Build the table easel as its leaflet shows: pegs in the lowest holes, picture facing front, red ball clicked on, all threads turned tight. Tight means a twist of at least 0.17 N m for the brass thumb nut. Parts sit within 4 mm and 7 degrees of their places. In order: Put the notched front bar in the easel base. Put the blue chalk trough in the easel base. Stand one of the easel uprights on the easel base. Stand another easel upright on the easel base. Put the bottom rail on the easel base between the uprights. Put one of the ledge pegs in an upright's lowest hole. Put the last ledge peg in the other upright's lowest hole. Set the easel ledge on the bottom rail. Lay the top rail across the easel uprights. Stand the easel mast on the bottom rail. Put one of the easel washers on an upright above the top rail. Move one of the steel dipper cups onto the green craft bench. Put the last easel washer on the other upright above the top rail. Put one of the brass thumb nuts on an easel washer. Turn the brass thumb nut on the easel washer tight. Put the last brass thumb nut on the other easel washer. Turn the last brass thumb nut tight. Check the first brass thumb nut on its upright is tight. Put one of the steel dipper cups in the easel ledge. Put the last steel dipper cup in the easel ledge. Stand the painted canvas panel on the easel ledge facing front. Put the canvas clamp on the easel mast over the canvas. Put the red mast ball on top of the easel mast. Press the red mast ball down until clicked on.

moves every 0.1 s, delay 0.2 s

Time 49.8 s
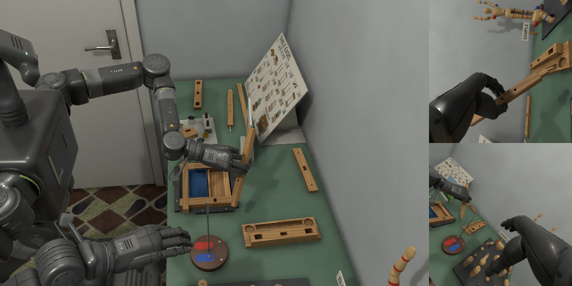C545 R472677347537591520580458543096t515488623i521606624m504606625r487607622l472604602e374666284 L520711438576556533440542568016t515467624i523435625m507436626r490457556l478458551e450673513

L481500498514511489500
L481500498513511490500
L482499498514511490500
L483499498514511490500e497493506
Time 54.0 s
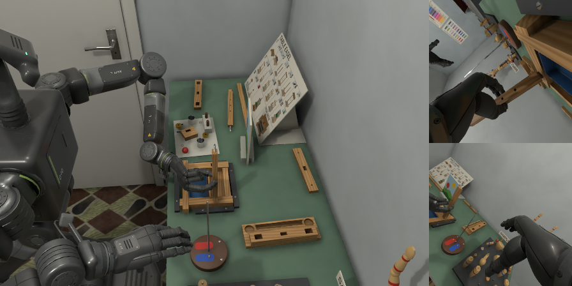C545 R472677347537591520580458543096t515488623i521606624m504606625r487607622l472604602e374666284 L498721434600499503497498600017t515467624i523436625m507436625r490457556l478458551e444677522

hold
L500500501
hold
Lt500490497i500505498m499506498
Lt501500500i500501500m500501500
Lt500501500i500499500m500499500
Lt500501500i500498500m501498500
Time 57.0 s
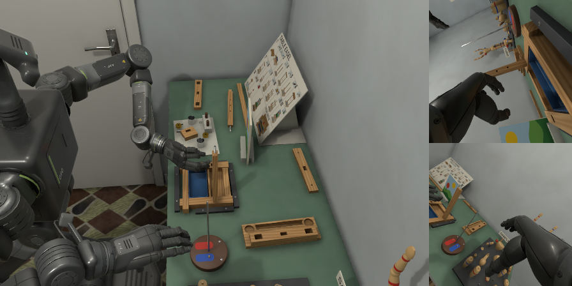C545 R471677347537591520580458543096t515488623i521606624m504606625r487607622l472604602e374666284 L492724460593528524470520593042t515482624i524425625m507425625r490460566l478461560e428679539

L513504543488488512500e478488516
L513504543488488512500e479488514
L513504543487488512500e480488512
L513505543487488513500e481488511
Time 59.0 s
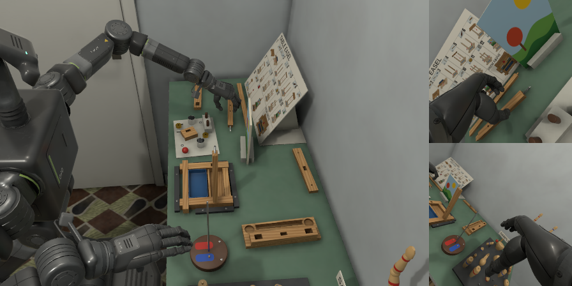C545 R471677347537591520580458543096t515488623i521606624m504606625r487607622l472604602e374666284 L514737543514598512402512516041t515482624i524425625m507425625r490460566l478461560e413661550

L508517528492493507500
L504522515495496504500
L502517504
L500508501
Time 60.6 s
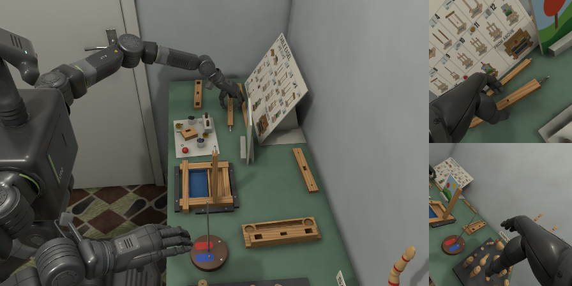C545 R472677348537591520580458543096t515488623i521606624m504606625r487607622l472604602e374665284 L518746556501600500400501503041t515482624i524425625m507425625r490460566l478461560e422672545

L500514499
L500511500501500500500
hold
hold
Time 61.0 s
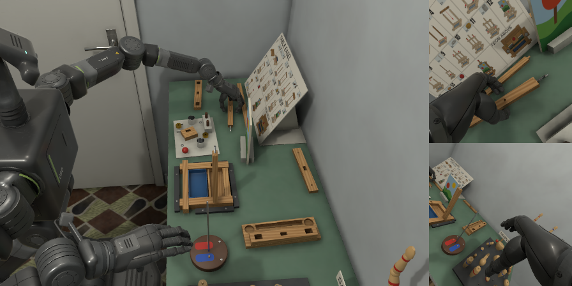C545 R472677348537591520580458543096t515488623i521606624m504606625r487607622l472604602e374665284 L518750555501600499400501503041t515482624i524425625m507425625r490460566l478461560e423674544

hold
Lt500497500i500502500m500502500
Lt500495500i500505500m500504500
Lt500495500m500504500
Lt500495500i500505500m500504500
Lt500496500i500505500m500504500
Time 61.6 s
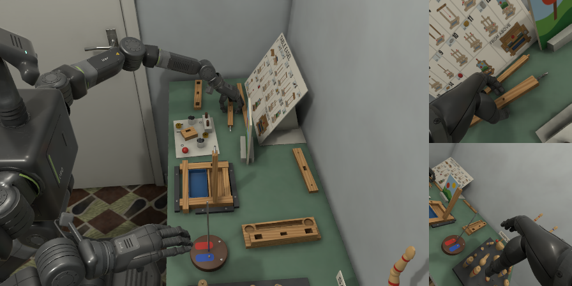C545 R472677347537591520580458543096t515488623i521606624m504606625r487607622l472604602e374665284 L518751555500600500400500503037t515479625i524427625m507427625r490460566l478461560e423674544

Lt500496500i500505500m500504500
Lt499496500i500505500m500504500
Lt499495500i500505500m500504500
Lt500495500i500505500m500504500
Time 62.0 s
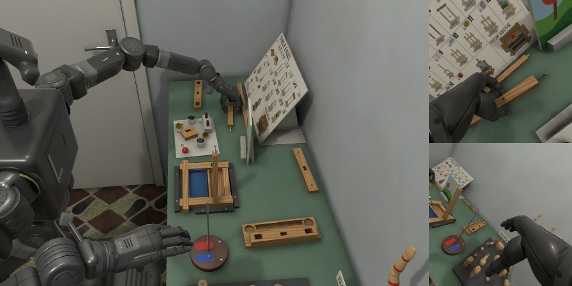C545 R472677347537591520580458543096t515488623i521606624m504606625r487607622l472604602e374665284 L518751555500600500400500503026t516474625i524434625m507432625r490460566l478461560e423674544

Lt500500499i500501500m500504501
Lt500501499i500500499m500504500
Lt500494499i500504499m500501499
Lt501484496i499507498m499503497r500500498l500499498
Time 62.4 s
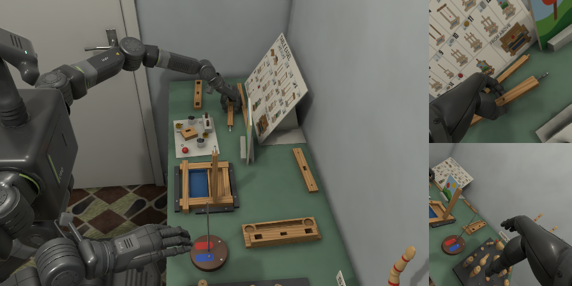C545 R472677347537591520580458543096t515488623i521606624m504606625r487607622l472604602e374665284 L518751555500600500400500503020t515472625i524437626m507436625r490460566l478461560e423674544

Lt502477493i498510497m499507496r500500497l501500497
Lt503477492i498512496m499509496r500500497l501499497
L500495500t503478493r500500497l501499497
L500489500r500500497
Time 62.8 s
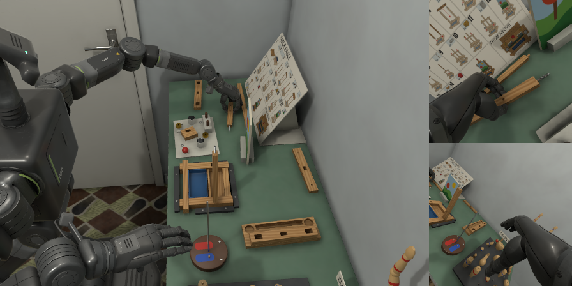C545 R472677348537591520580458543096t515488623i521606624m504606625r487607622l472604602e374665284 L518751556500600500400500503017t514469624i524438625m506437625r490460564l479461558e423674544

L500481500r500500497l500500498
L499476500r500500497l500500498
L500473499
L500475499i498513496r500499497l500499498
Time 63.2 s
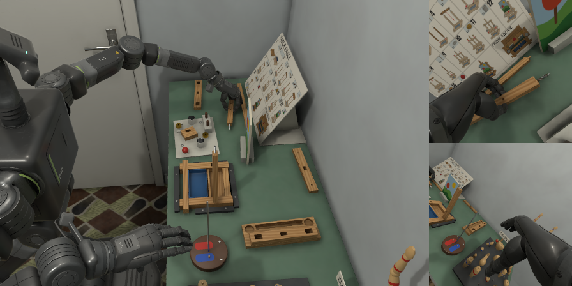C545 R472677348537591520580458543096t515488623i521606624m504606625r487607622l472604602e374665284 L518748556500600500400500503017t514469624i524438625m506437625r490460561l479460555e422673544

L500483500e498490502
Le500494501
Lr500499499l500499499
L500499499
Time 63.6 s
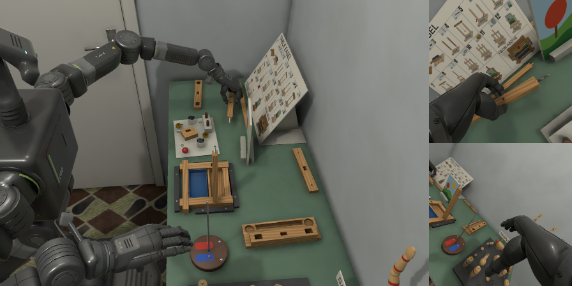C545 R472677347537591520580458543096t515488623i521606624m504606625r487607622l472604602e374665284 L518739556501600500400501503017t514469624i524438626m506437625r490459558l478459552e420668546

hold
Lt504479493r499499499l500500499
L499494494498498499500
L499484485495495496500
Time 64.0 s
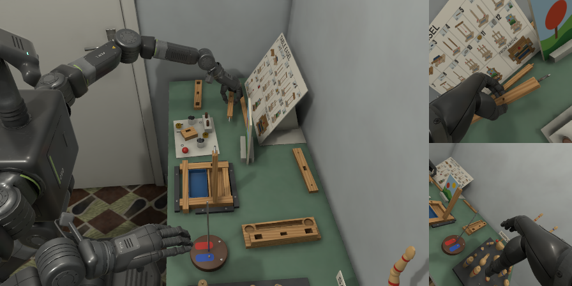C545 R472677348537591520580458543096t515488623i521606624m504606625r487607622l472604602e374666284 L518739555500600500400500503017t514469624i524438626m506437625r490458557l478458551e420667546

L498473475492492493500
L496466468490489490500
L495463463489488489500
L495463462488488489500
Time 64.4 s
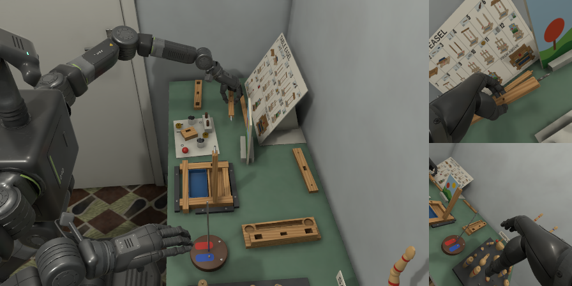C545 R472677348537591520580458543096t515488623i521606624m504606625r487607622l472604602e374666284 L518734550505600495400505497017t515469624i524438626m506437625r490457556l478458551e417664548

L496464462487487490500
L496468466487487490500
L496472468488487490500
L495476471488487489500
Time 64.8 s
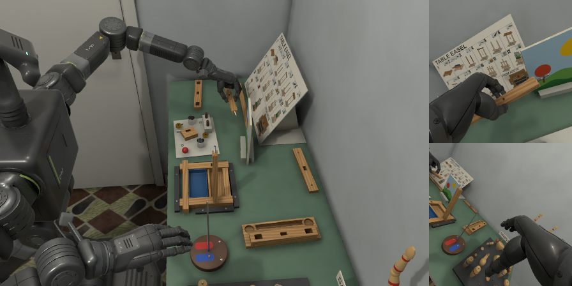C545 R471677347537591520580458543096t515488623i521606624m504606625r487607622l472604602e374666284 L516719536521596482404518479017t515469624i524438626m506437625r490457556l478458551e408659552

L494481473488487489500
L493485477488487489500
L494487478488488489500i497514495m500509497
L494489480488487489500
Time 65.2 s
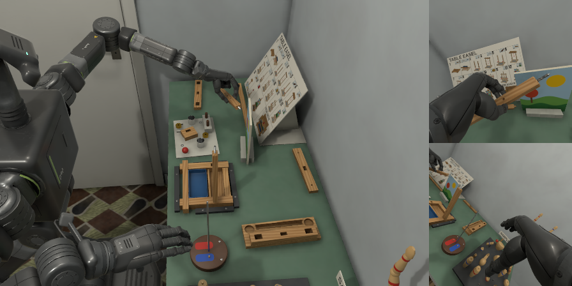C545 R471677347537591520580458543096t515488623i521606624m504606625r487607622l472604602e374666284 L515710524539588473412526460017t515469624i524438626m506437625r490457556l478458551e402660554

L493492480488487489500
L493493481489487488500
L493494482489488488500
L493495482489488488500
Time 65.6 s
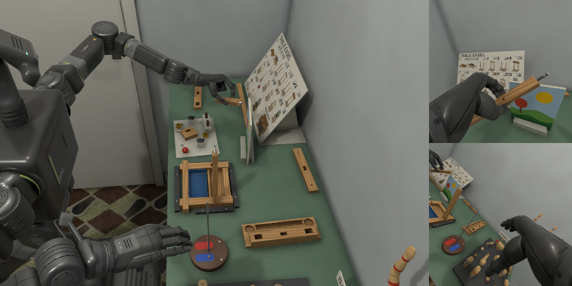C545 R471677347537591520580458543096t515488623i521606624m504606625r487607622l472604602e374666284 L513705515556576468425531441016t515469624i524438626m506437625r490457556l478458551e400664555

L492496481488487489500
L492496480488487489500
L492496480489488489500
L492497479489488488500
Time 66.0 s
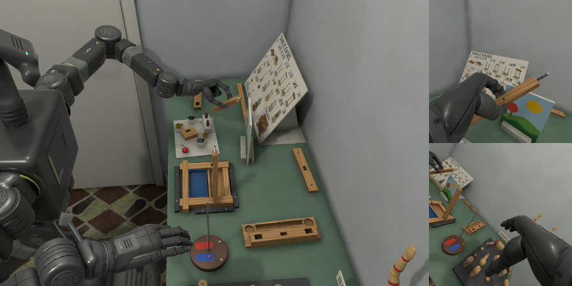C545 R471677347537591520580458543096t515488623i521606624m504606625r487607622l472604602e374666284 L510703508573561469442531425016t515469624i524438626m506437625r490457556l478458551e403668554

L492498478489488489500
L491499477489488489500
L490500476489488488500e528525482
L490501475489487488500e529533478
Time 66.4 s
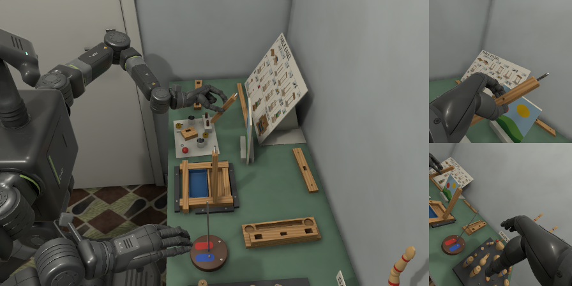C545 R471677347537591520580458543096t515488623i521606624m504606625r487607622l472604602e374666284 L507701500586545474460527412016t515469624i524438626m506437625r490457556l478458551e411673551

L489501474489487488500e529537473
L489501473489488488500e527540469
L488502472489488488500e524544465
L488503471489488488500e520547460
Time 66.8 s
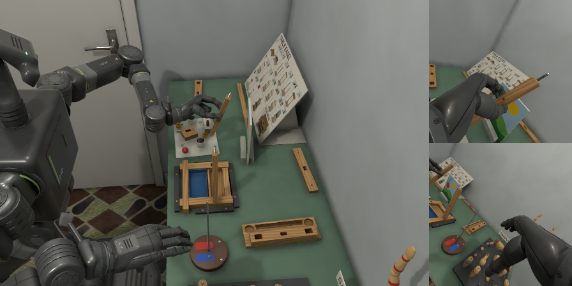C545 R471677347537591520580458543096t515488623i521606624m504606625r487607622l472604602e374666284 L504700490595527484479518404016t515469624i524438626m506437625r490457556l478458551e422684543

L488504470489488488500e511558453
L489506470489488488500e495574444
L490513477491489490500e483573446
L492519487494492493500e479553461
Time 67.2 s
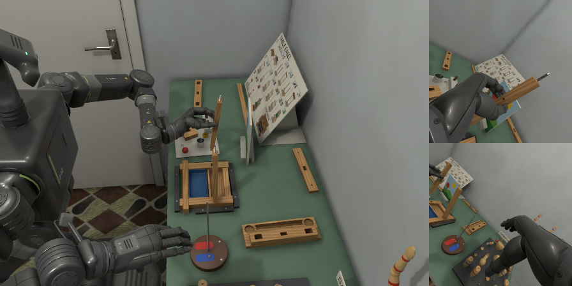C545 R472677347537591520580458543096t515488623i521606624m504606625r487607622l472604602e374666284 L499700479599510497497505400016t515469624i524438626m506437625r490457556l478458551e430703528

L496518494497496496500e484529479
hold
L500503501
L500500501500500500500
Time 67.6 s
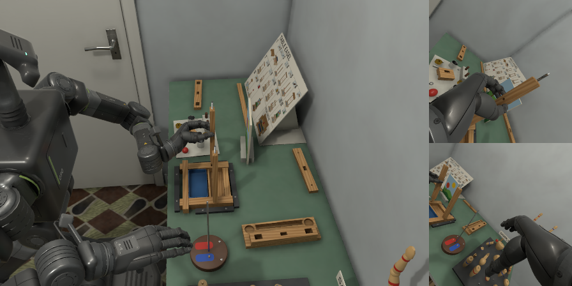C545 R471677347537591520580458543096t515488623i521606624m504606625r487607622l472604602e374666284 L496706473600500508508496400016t515469624i524438626m506437625r490457556l478458551e423724512

hold
hold
hold
hold
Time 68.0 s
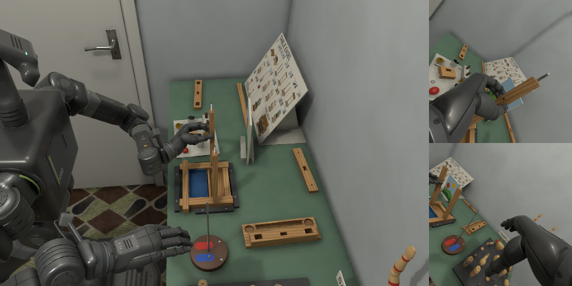C545 R471677347537591520580458543096t515488623i521606624m504606625r487607622l472604602e374666284 L496707472600500508508495400016t515469624i524438626m506437625r490457556l478458551e423725511

hold
hold
L500501503501500500500e497502500
L500502504503499500500e494504500
Le495504499
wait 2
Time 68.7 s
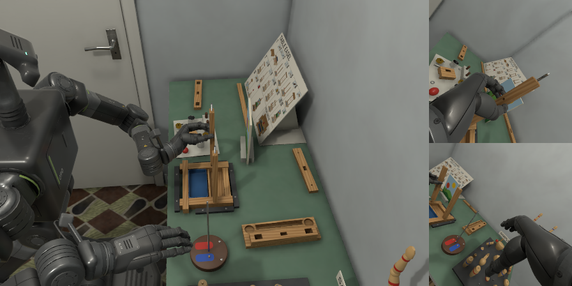C545 R471677347537591520580458543096t515488623i521606624m504606625r487607622l472604602e374666284 L496707473600500509509497400016t515469624i524438626m506437625r490457556l478458551e422726511

hold
hold
hold
L500500502
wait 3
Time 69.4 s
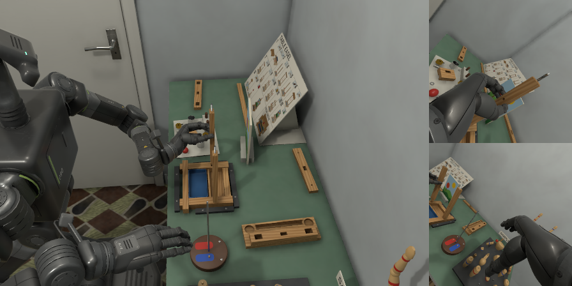C545 R471677347537591520580458543096t515488623i521606624m504606625r487607622l472604602e374666284 L496708473600500509509498400016t515469624i524438626m506437625r490457556l478458551e421726511

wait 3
Lt503480493i498515494
hold
L500500501
L500503500
L500506500500501501500e494506497
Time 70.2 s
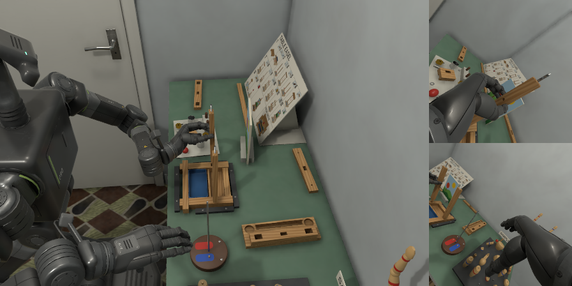C545 R471677347537591520580458543096t515488623i521606624m504606625r487607622l472604602e374666284 L496708473600500509509498400016t514470624i524439625m506438625r490457556l478458551e421726511

L500507500e491509496
L500506501e491509495
L500509500e491509495
L500512500e490509495
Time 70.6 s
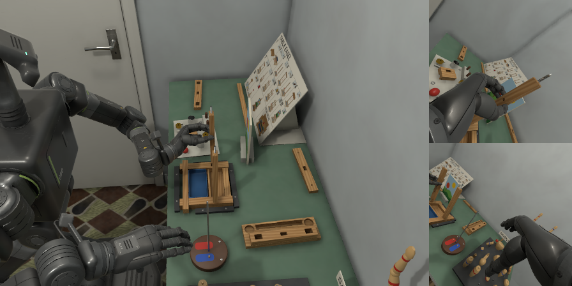C545 R471677347537591520580458543096t515488623i521606624m504606625r487607622l472604602e374666284 L496709473600500509509498400016t515470624i524439625m507438625r490457556l478458551e419728511

L501514500e489509495
L501515501t498478493m499507497e490509495
L501513501e492507496
L501509501t496478493
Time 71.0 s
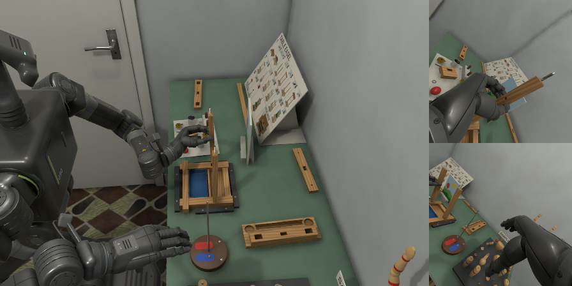C545 R471677347537591520580458543096t515488623i521606624m504606625r487607622l472604602e374666284 L495711473600499508508498400017t520471625i525439625m507438625r490457556l478458551e416731509

hold
hold
hold
Lt495478493
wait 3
L501503501
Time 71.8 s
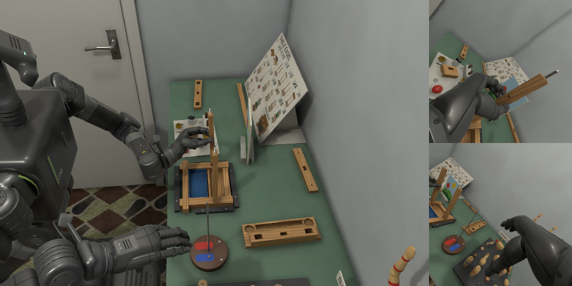C545 R471677347537591520580458543096t515488623i521606624m504606625r487607622l472604602e374666284 L495713473600499508508498400017t518470625i525439625m506438625r490457556l478458551e414733508

L501500501500500501500t495479493e496504496
L501498501e494506494
L500496501500500500500e494506494
hold
Lt501479493i497512496m500509496
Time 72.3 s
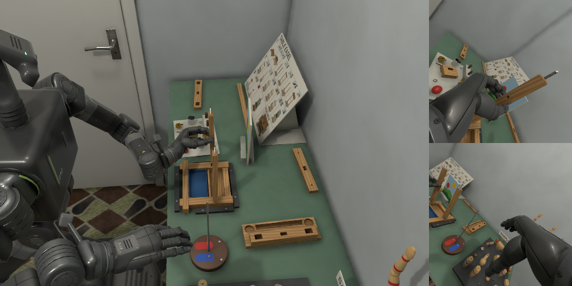C545 R471677347537591520580458543096t515488623i521606624m504606625r487607622l472604602e374666284 L496712473600500508508498400017t515470625i524440625m506438625r490457556l478458551e413734507

hold
hold
Lt505479493m500510496
hold
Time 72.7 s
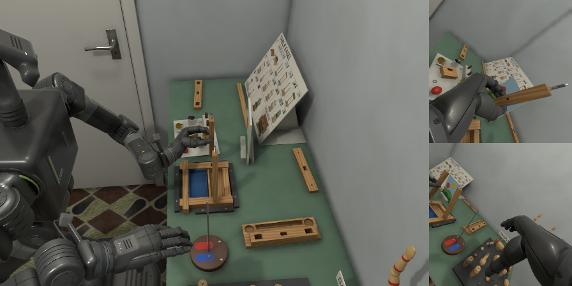C545 R471677347537591520580458543096t515488623i521606624m504606625r487607622l472604602e374666284 L495712473600499508508498400017t511470624i523441625m506436625r490457556l478458551e412734506

hold
hold
hold
L501498501493500499500e495506492
L501497501487501498500t505478493e490511484
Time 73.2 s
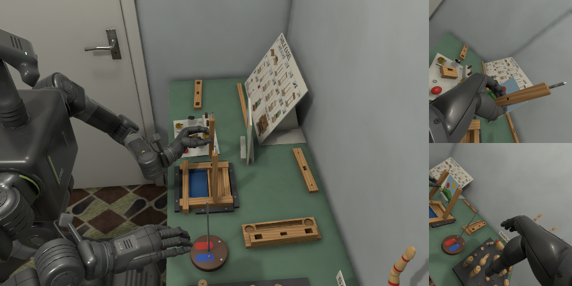C545 R471677347537591520580458543096t515488623i521606624m504606625r487607622l472604602e374666284 L495712473600499508508498400017t512470624i523441625m507437625r490457556l478458551e412734506

L501497501483501498500e486514479
L500497502485501498500e487513480
L500498502490500499500
hold
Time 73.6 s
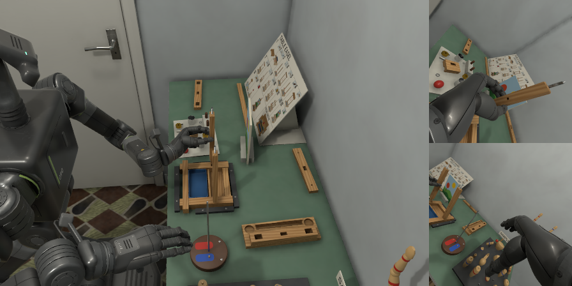C545 R471677347537591520580458543096t515488623i521606624m504606625r487607622l472604602e374666284 L496711473600499508507485401017t513471625i523441625m507437625r490457556l478458551e409738502

hold
Lt506478493m499509497
hold
hold
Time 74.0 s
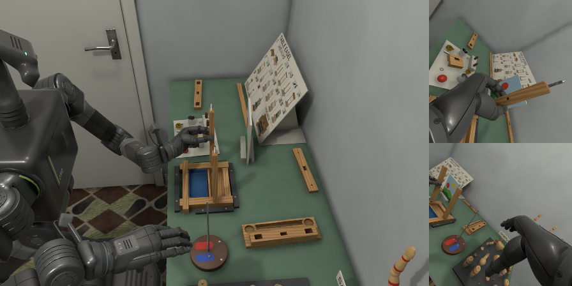C545 R471677347537591520580458543096t515488623i521606624m504606625r487607622l472604602e374666284 L496710473600498508507476403017t513471625i523441625m507437625r490457556l478458551e407740498

hold
hold
hold
hold
